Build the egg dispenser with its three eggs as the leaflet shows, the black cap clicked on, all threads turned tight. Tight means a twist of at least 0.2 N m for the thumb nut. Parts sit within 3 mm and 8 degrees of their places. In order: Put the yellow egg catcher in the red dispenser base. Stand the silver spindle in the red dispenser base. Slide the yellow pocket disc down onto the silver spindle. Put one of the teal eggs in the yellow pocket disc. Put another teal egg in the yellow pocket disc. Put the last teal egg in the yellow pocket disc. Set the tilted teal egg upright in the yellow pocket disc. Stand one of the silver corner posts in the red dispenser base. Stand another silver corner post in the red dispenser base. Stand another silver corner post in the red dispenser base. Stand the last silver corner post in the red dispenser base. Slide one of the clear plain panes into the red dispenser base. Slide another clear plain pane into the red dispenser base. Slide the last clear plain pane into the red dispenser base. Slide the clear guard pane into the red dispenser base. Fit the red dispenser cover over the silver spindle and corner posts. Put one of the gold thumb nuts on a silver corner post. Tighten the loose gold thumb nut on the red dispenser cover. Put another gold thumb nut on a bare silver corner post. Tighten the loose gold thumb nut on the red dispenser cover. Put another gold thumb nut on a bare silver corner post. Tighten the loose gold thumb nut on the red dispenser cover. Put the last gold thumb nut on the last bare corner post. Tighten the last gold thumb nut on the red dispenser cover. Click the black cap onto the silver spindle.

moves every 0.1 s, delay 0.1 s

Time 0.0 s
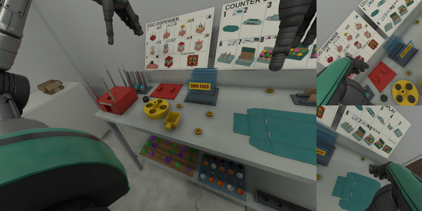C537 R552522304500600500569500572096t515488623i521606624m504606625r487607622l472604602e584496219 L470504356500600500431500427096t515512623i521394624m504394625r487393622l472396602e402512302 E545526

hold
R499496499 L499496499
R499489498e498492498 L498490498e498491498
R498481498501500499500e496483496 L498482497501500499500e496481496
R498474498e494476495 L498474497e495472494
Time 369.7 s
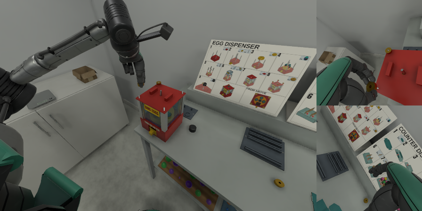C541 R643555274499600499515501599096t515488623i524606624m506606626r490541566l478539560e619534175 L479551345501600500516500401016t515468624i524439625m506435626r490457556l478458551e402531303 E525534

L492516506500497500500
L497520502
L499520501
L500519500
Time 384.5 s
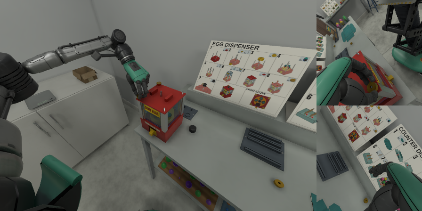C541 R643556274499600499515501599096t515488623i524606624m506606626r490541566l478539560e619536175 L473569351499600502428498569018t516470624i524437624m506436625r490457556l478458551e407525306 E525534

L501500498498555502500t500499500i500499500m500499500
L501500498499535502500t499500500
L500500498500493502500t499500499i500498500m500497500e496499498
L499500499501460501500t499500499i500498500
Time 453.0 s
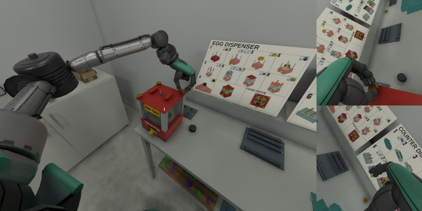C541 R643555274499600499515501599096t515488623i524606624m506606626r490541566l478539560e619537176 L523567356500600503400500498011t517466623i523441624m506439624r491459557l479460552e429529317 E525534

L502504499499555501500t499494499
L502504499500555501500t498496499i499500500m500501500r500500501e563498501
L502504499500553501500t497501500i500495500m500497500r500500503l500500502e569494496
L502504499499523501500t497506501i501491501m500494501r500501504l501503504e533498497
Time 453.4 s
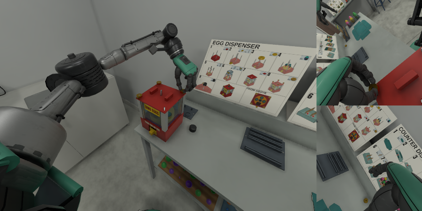C541 R643555274499600499515501599096t515488623i524606624m506606626r490541566l478539560e619537176 L523567356501600503428499569011t518467623i523442624m506440624r490458558l478459553e451530320 E525534

L503504499499481501500t496508501i501492501m500493501l501502505e478504502
L500504500499455500500t496507501r500500502e444506504
L498504501499447499500t496507501r500500502l500499503e437504499
L498504501499445499500r500500502e441500494
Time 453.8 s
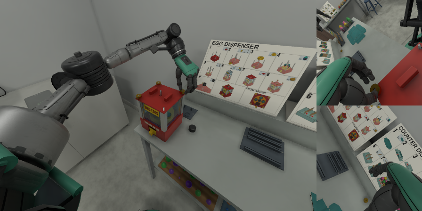C541 R643555274499600499515501599096t515488623i524606624m506606626r490541566l478539560e619537176 L523567356501600503429498570023t515471623i524433625m506433625r490459563l479462558e448530320 E525534

L499504501499445498500t501508502r500500502e449495491
L499504500499447498500t502509502r500500502e458491489
L498504500498449498500t503510503
L497504500498450498500t504510503
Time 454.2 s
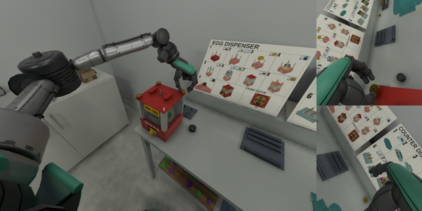C541 R643555274499600499515501599096t515488623i524606624m506606626r490541566l478539560e619537176 L523567357500600503400500499023t512471623i524433625m506432625r490459565l478461560e428527316 E525534

L498504499499451498500
L500500500500451498500t502500500
L500499500500449499500t500495499e513482502
L500499500500447500500t499489499i500503500m500504500
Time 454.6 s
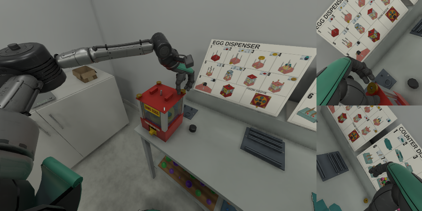C541 R643555274499600499515502599096t515488623i524606624m506606626r490541566l478539560e619537176 L523568356501600501419502441033t515480626i524433625m506432625r490459566l478461560e423522314 E525534

L500499500501445500500i500504500m500505500
L500499500501445500500t500493499i500505500m500505500e542487506
L500499501500445500500t500497499i500501500m500501499
L499499500500451500500t501492498i499502499m500504498r500500499l501500499e544492502
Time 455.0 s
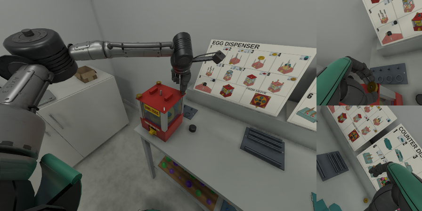C541 R643555274499600499515501599096t515488623i524606624m506606626r490541566l478539560e619537176 L523568356501600501493501400021t514471625i524436625m506434626r490459566l478461560e436516316 E525534

L500499499501471500500t502486496i499504498m500506497r500500497l501500497
Lt503485495i499506498m500507497
Lt503489497i499505499m500506498r500500497l501500497
Lt503491498r500500497l501500497
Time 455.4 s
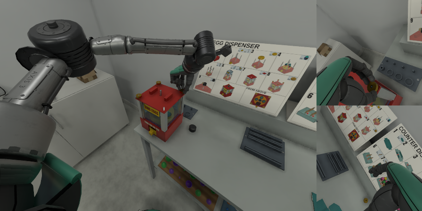C541 R643555274499600499515502599096t515488623i524606624m506606626r490541566l478539560e619537176 L522568356501600502537501407018t514469624i524436625m507435625r490459563l479461558e447514317 E525534

Lt502492498
Lt501494499i500503499m499504499r500500497l500500498
L500501501l500500498
hold
Lm500503499r500498499l500499499
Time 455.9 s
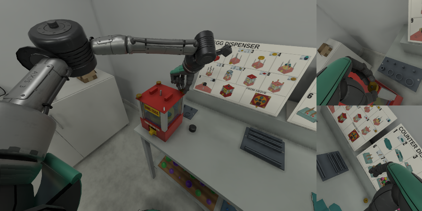C541 R643555274499600499515501599096t515488623i524606624m506606626r490541566l478539560e619537176 L522568356501600502537502407018t515470625i524437625m506436625r490460559l479460554e447514317 E525534

L500501501l500499500
Lr500499501
Lt501492498l500500501
L500501501500515500500t502491498
L500501501500537501500t502490497i499503499m500504499
L500501501500550501500t502488497r499500499l500500499e457507497
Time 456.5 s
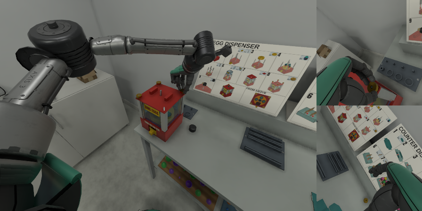C541 R643555274499600499515501599096t515488623i524606624m506606626r490541566l478539560e619537176 L522568357501600502529502404018t515470625i524437625m506436625r490458559l478460554e445514317 E525534

L500501501500554501500
L501501501500555500500t500487496i499504499m500504498r500499498l500499498
L502502501500555500500t499491497i500502500m500502499e468513494
L502501501500553500500t498493498i500501500m501501500r500499500l501500500
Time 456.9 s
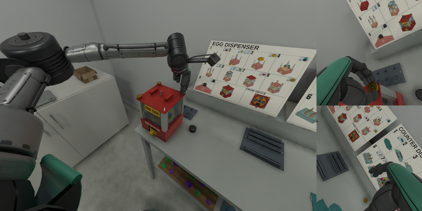C540 R643555274499600499515501599096t515488623i524606624m506606626r490541566l478539560e619537176 L523568357500600501465501406017t516469625i523437625m506437625r490458559l478460553e429519315 E525534

L502501500501550500500r500501501l501501501
L502502500501548500500
L502502501500549500500r500501502l500500502
L502501500499550500500
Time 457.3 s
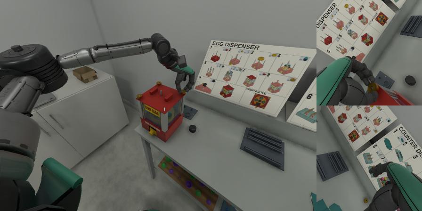C541 R643555274499600499515501599096t515488623i524606624m506606626r490541566l478539560e619537176 L523568357499600502407500463018t515471625i523438625m506437625r490458559l479460553e424525315 E525534

L502502500499552500500
L502502500500554500500e542508510
L503501499500555500500
L503501498500555501500t499494499
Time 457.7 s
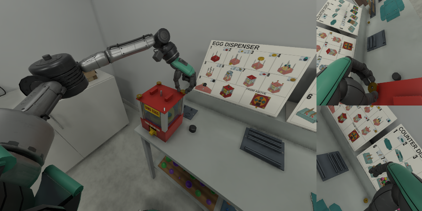C541 R643555274499600499515501599096t515488623i524606624m506606626r490541566l478539560e619537176 L523568357500600502406499535019t516471625i523438625m507437625r490459560l478459555e436530318 E525534

L502502498500555501500t499499500m500501500
L502501498499543501500t500501500i500499500m500499500
L503501498499503500500t499501500i500498500m500498500e506498500
L502501499500466500500t499501499i500497500m500497500e456500504
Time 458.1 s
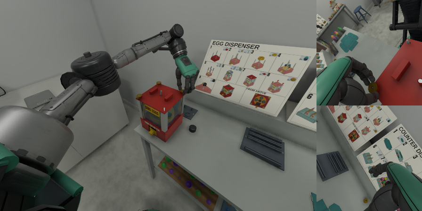C541 R643555274499600499515501599096t515488623i524606624m506606626r490541566l478539560e619537176 L523568356501600502454499589021t517473625i524437625m507437625r490459560l478459555e460530319 E525534

L498500500500449499500t499499499m500497500
L498498500500446498500
L500498499500445498500e445494492
L502498499500446498500m500499500r500500501l500501501
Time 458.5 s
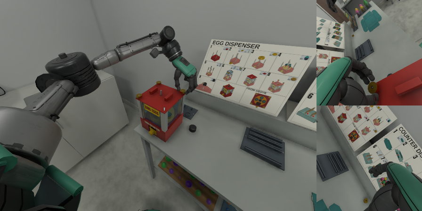C541 R643555274499600499515501599096t515488623i524606624m506606626r490541566l478539560e619537176 L523569356500600502411499546026t516475624i524435625m507434625r490459560l478459555e439530319 E525534

L501498499500448497500i500499500r500500502l500500502
L500499500500450497500t500499500l500500502
L500498500500452498500r500500502e487481493
L500498500500453498500r500501501l501501501
